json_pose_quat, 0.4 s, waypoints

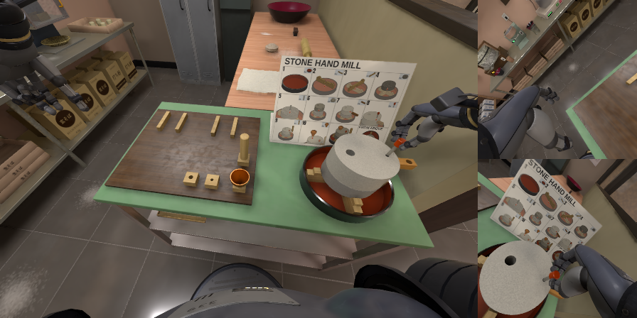R 378 -452 215, 1 -2 -100, 97 -26 2, 10, tips 15 33 124, 24 59 125, 6 57 126, -10 43 56, -22 42 51. L 494 327 302, -10 -18 -98, -35 -92 20, 81, tips 15 1 124, 24 -95 126, 6 -95 125, -10 -40 66, -21 -39 60. Base. Head -7 52. Camera 125 -9 529, 62 -7 -78, -12 -99 0
{"right": {"position": [0.378, -0.452, 0.215], "rotation": [0.011, 0.793, 0.609, -0.001], "gripper": 0.010, "thumb": [0.015, 0.033, 0.124], "index": [0.024, 0.059, 0.125], "middle": [0.006, 0.057, 0.126], "ring": [-0.010, 0.043, 0.056], "little": [-0.022, 0.042, 0.051]}, "left": {"position": [0.494, 0.327, 0.302], "rotation": [0.097, 0.978, -0.181, -0.034], "gripper": 0.081, "thumb": [0.015, 0.001, 0.124], "index": [0.024, -0.095, 0.126], "middle": [0.006, -0.095, 0.125], "ring": [-0.010, -0.040, 0.066], "little": [-0.021, -0.039, 0.060]}, "base": [0.000, 0.000, 0.000], "head": [-0.120, 0.902]}

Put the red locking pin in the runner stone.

{"right": {"position": [0.377, -0.452, 0.188], "rotation": [0.018, 0.793, 0.609, 0.002], "gripper": 0.000, "thumb": [0.015, 0.048, 0.120], "index": [0.022, 0.053, 0.123], "middle": [0.005, 0.049, 0.122], "little": [-0.021, 0.042, 0.051]}, "left": {"index": [0.024, -0.095, 0.125], "ring": [-0.010, -0.040, 0.065]}}
